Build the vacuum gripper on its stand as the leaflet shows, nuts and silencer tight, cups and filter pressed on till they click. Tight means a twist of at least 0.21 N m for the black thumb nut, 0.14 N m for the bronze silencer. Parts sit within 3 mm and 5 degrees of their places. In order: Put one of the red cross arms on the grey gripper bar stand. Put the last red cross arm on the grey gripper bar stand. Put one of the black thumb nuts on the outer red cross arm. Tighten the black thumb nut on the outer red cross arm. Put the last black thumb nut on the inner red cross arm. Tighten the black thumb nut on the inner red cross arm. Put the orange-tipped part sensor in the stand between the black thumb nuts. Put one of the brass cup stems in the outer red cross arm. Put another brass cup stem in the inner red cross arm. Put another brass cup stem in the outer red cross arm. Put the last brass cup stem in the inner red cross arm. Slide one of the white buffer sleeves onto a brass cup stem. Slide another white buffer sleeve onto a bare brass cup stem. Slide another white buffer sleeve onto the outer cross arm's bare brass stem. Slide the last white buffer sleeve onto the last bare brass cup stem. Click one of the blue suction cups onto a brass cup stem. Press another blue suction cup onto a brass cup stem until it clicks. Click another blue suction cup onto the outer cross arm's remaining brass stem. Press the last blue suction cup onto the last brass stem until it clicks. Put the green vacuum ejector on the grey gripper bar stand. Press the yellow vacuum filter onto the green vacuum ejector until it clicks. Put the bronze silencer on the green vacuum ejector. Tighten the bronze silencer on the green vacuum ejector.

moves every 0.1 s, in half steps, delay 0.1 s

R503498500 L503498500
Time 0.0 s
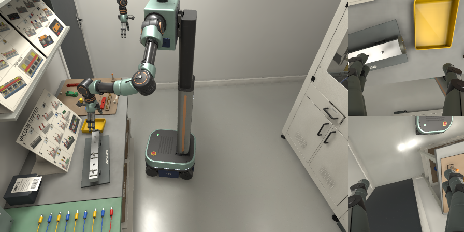C541 R408686713500600500489500401126t500425646i512574647m488574647e461571732 L393729498500600500511500599126t500575645i512426647m488426647e470655484

R501498502
R500498506
R493496514500502503500
R490494522501504507500
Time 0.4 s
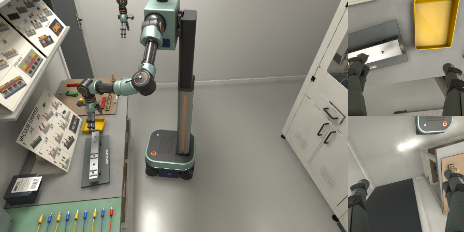C541 R406685715499600500488500401126t500425646i512574647m488574647e462571732 L393729498500600500511500599126t500575645i512426647m488426647e470655484

R485492531501504510500
R480490541501506510500
R476490549501508510500
R476490558502510511500
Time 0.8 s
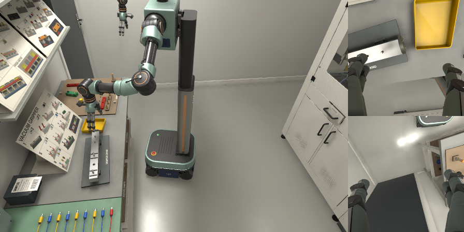C541 R402684722492600500485499401126t500425646i512574647m488574647e467577738 L393729498500600500511500599126t500575645i512426647m488426647e470655484

R477492565502512511500
R480494575503514513500
R484496582503516513500
R491502587502520511500
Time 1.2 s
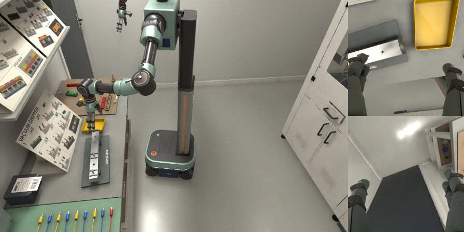C541 R396683740482598503473498404126t500425646i512574647m488574647e476587746 L393729498500600500511500599126t500575645i512426647m488426647e470655484

R499510591502522511500
R506518593502522509500
R513526592502524506500
R520534588501526504500
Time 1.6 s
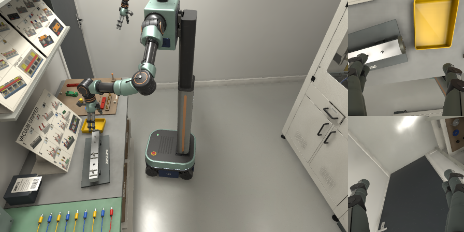C541 R397687760478597507457497410126t500425646i512574647m488574647e484603752 L393729498500600500511500599126t500575645i512426647m488426647e470655484

R529546583500526503500
R538556575500526500500e526592506
R542566564497526497500e527590501
R546572553496524495500e520588496
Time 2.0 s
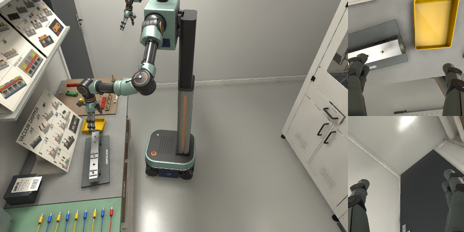C541 R404701776480598509440495420126t500425646i512574647m488574647e491622754 L393729498500600500511500599126t500575645i512426647m488426647e470655483

R549578539495524494500e515586490
R548576525493522492500e511580488
R547580515494520490500
R544578505494518490500
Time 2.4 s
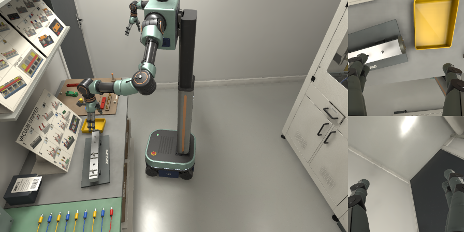C541 R413716781487599506429495429126t500425646i512574647m488574647e494640751 L393729498500600500511500599126t500575645i512426647m488426647e470655484

R540572497492516491500
R536566490492512491500
R531556487492510491500
R527548485493508492500
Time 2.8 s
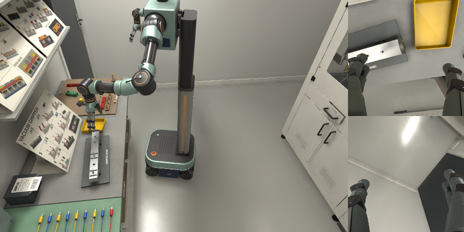C541 R420730780494600501423496437126t500425646i512574647m488574647e494652747 L393729498500600500511500599126t500575645i512426647m488426647e470655484

R521538487495506494500
R516528488498506494500
R509516492499504496500
R505504496
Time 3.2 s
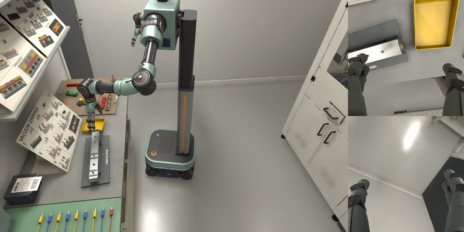C541 R423737778498600499420498440126t500425646i512574647m488574647e493657744 L393729498500600500511500599126t500575645i512426647m488426647e470655484

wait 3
R503498500
hold
R504496499
hold
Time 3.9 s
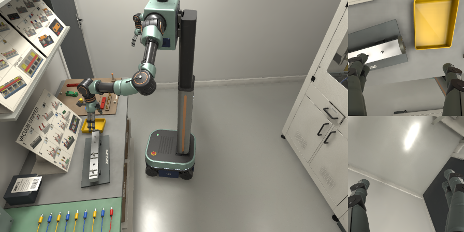C541 R424737778498600499420498440126t500425646i512574647m488574647e493657744 L393729498500600500511500599126t500575645i512426647m488426647e470655484

hold
hold
B500500501
B500500507
B500500516
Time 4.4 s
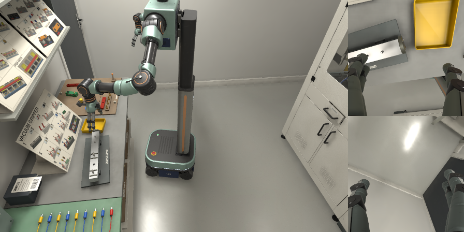C541 R421737777498600499421498439126t500425646i512574647m488574647e493656744 L395729496500600500509500600126t500575645i512426647m488426647e471655484

B500499526
B500499536
B499499545
R503498500 B499499553
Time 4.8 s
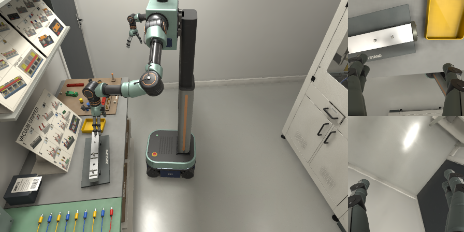C541 R403737767498600499428498430126t500425646i512574647m488574647e479656743 L409729486500600500498500600126t500575645i512426647m488426647e485655482

B500499559
B500498567
B499498570
B499498575
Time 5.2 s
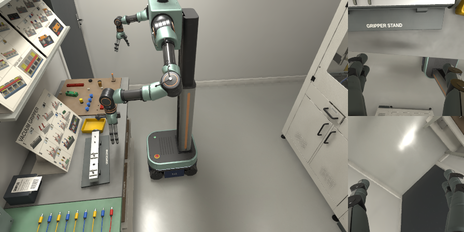C541 R379737749499600499441498419126t500425646i512574647m488574647e455656738 L432729472500600500481500598126t500575645i512426647m488426647e510655482

B500499581
B500498581
B499498581
B499498583
